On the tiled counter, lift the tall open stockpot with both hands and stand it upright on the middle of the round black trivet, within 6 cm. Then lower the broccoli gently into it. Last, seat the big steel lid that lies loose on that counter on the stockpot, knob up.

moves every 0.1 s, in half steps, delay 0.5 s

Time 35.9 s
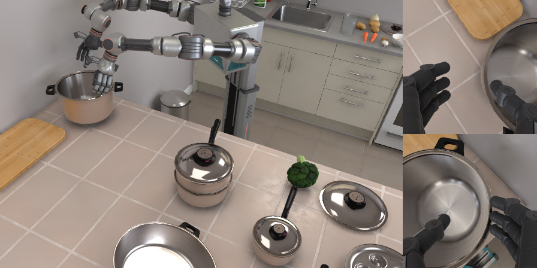C539 R368728669456587478455500590055t500463645i523536647m500536647r477536647e418679761 L397728610456587478456500590057t500538645i523464647m500464646r477465647e505671603

B476561577
B479565579
B483568580
B487568580
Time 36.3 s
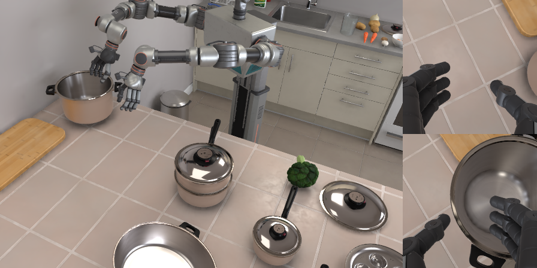C539 R397728630460587471441500581055t500463645i523536647m500536647r477536647e431678729 L436728577460587471442500581057t500538645i523464647m500464646r477465647e542671587

B491567579
B496564576
B500560572
B502555566
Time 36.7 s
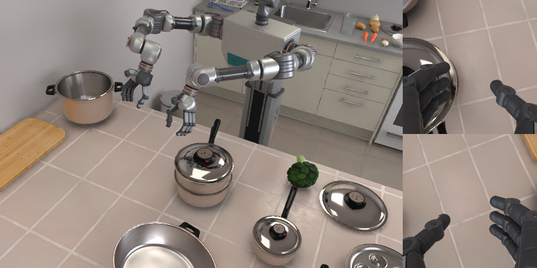C539 R448728579468587463424500565055t500463645i523536647m500536647r477536647e457678683 L497728536467587463425500566057t500538645i523464647m500464646r477465647e598671571

R495500502498500499500 B505549560
B507542553
R495500502 B507535545
B506528535
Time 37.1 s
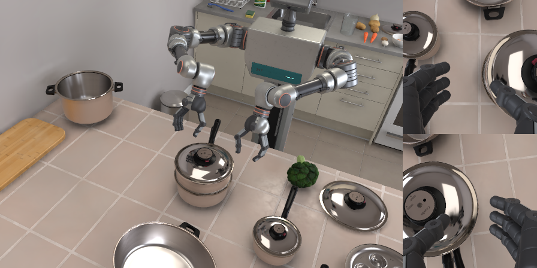C539 R508728533477587457411499546055t500463645i523536647m500536647r477536647e492678637 L566728503477587457411499546057t500538645i523464647m500464646r477465647e656671561

B505520526
B504512516
B502504507
hold
